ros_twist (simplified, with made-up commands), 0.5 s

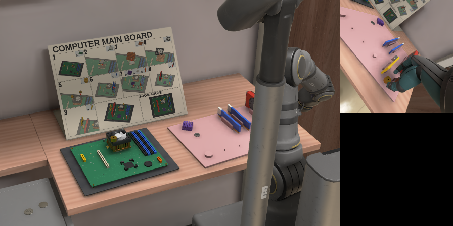R 368 -212 918, 0 1 -100, 97 22 0, 17, tips 12 19 105, 13 60 105, 5 37 63. Base. Camera -779 674 1831, 78 -34 -52, -40 -92 1

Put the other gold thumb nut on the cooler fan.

twist: {linear: {x: -0.001, y: 0.003, z: -0.001}, angular: {x: 0.00, y: 0.00, z: 0.00}}
gripper: {position: 0.016}
thumb: {thumb_x: 0.000, thumb_y: 0.000, thumb_z: 0.000}
index: {index_x: 0.000, index_y: 0.000, index_z: 0.000}
middle: {middle_x: 0.000, middle_y: 0.000, middle_z: 0.000}
cmd_vel: {linear: {x: 0.000, y: 0.000}, angular: {z: 0.000}}
